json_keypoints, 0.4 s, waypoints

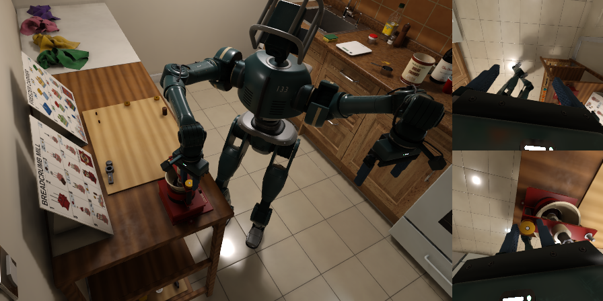R 567 -58 210, 1 0 -100, -16 -99 0, 37. L 438 432 433, 0 1 -100, 72 -69 0, 110. Base. Camera 1095 266 989, -66 -27 -71, -47 88 10
{"right": {"points": [565.7, -58.7, 329.7, 571.7, -30.3, 209.8, 562.7, -86.5, 209.6]}, "left": {"points": [438.1, 431.6, 552.6, 485.2, 387.3, 432.4, 391.2, 477.1, 432.8]}, "base": [0.0, 0.0, 0.000]}

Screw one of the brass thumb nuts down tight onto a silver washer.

{"right": {"points": [565.4, -59.0, 329.1, 547.7, -38.2, 208.9, 586.9, -79.4, 209.4]}, "left": {"points": [437.8, 431.4, 552.8, 484.9, 387.1, 432.6, 390.9, 476.9, 433.1]}}
